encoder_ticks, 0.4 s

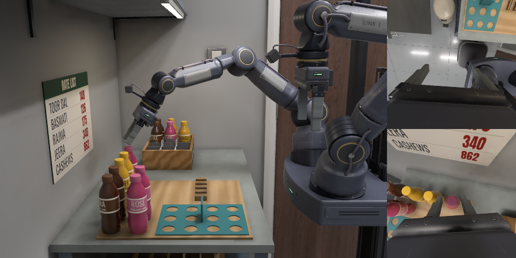R joints -20 57 4 53 -31 45 14, 720 16 198, 55 18 -82, 31 -95 0, 45. L joints -8 -26 -15 104 -27 98 -10, 218 382 335, 0 0 -100, 0 -100 0, 110. Torso joints 536. Base. Camera 438 1218 510, 5 -97 -23, -100 -5 -2
1818,2702,2092,2645,1701,2555,2211,45,1954,1751,1873,3231,1741,3166,1929,110,536,0,0,2048

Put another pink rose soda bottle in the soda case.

1825,2720,2079,2676,1694,2504,2226,45,1954,1750,1873,3231,1741,3166,1929,110,536,0,0,2048
